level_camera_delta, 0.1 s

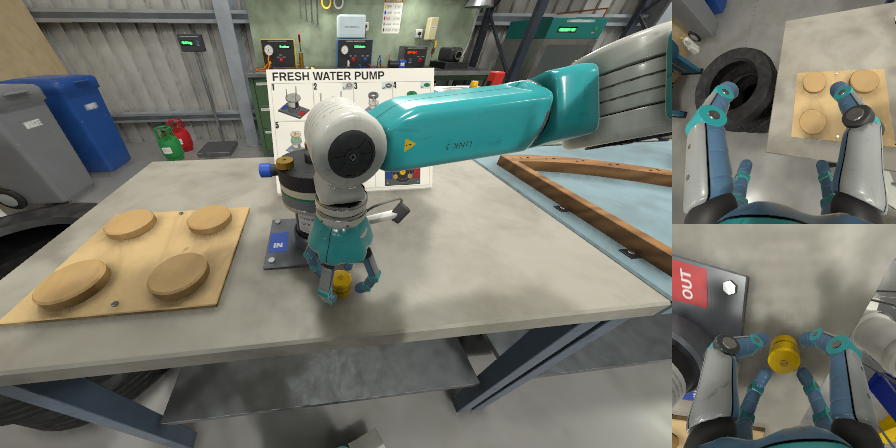R 7 288 218, 0 100 0, -41 1 -91, 48, tips 0 -31 123, 31 0 123, 0 31 124, -31 0 123. L -432 33 140, -32 71 63, 67 -30 68, 122, tips 0 68 123, 68 0 123, 0 -67 124, -68 0 123. Base. Head -23 39. Camera 317, 0 63 78, 100 0 0

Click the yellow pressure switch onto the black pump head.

R500500500500500500494t500505500i496500500m500495500r504500500 L500500500500500500501t500500500i500500500m500501500r501500500
